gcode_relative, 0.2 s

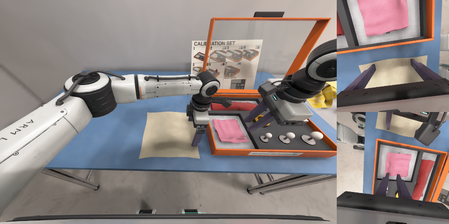R 400 -311 120, 14 0 -99, 99 -2 14, 26. L 439 -117 13, 0 0 -100, -100 2 0, 128. Base. Head 0 48. Camera 149 0 468, 67 0 -74, 0 -100 0

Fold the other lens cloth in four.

T1 G91 G1 X-5.5 Y6.2 Z1.5 A0.0 B2.5 C-2.0 S29.3
T2 G91 G1 X1.3 Y3.0 Z11.0 A0.0 B0.0 C-0.5 S118.0
